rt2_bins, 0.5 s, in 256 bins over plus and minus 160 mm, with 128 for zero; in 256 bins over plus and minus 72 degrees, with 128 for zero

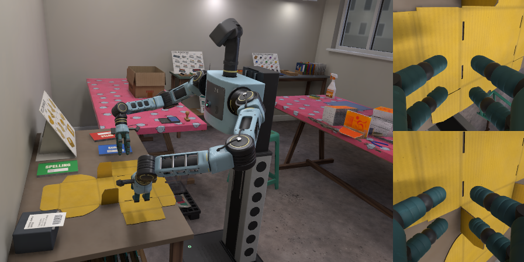R 491 -189 91, 1 65 -76, 0 76 65, 22, tips 18 -19 131, 19 19 131, -19 19 131, -19 -19 131. L 496 202 92, 0 -64 -77, -1 -77 64, 22, tips 19 19 131, 19 -19 131, -19 -19 131, -19 19 131. Base. Camera 703 1252 729, -36 -87 -34, -93 36 6

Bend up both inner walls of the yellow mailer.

0 119 85 102 128 129 127 205 128 128 128 128 128 128 128 128 128 128 128 128 120 171 103 128 128 128 206 128 128 128 128 128 128 128 128 128 128 128 128 128 128 128
